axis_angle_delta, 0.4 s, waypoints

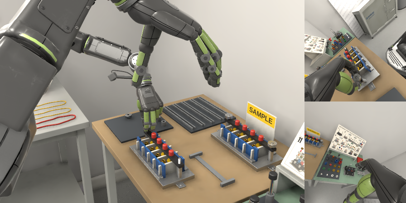R 424 -219 1335, 0 0 -100, 100 0 0, 96, tips 15 -12 123, 21 106 124, 4 106 125, -13 107 122, -28 104 102. L 413 340 935, 0 0 -100, -28 96 0, 20, tips 15 -29 124, 25 -63 125, 6 -64 126, -10 -43 56, -22 -42 51. Base. Camera 345 -737 1542, 7 90 -43, 99 -10 -3

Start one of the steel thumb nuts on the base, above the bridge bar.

right position: 0.0 0.0 0.0; thumb: 0.0 0.0 0.0
left position: 0.2 0.0 0.1; rotation: 0.00 0.00 -1.00 49.5; gripper: 0.5; thumb: -0.1 -1.4 -0.4; index: -0.1 0.7 -0.2; middle: 0.0 0.7 -0.2; ring: 0.0 0.0 0.0; little: 0.0 0.0 0.0
base: 0.0 0.0 0.0
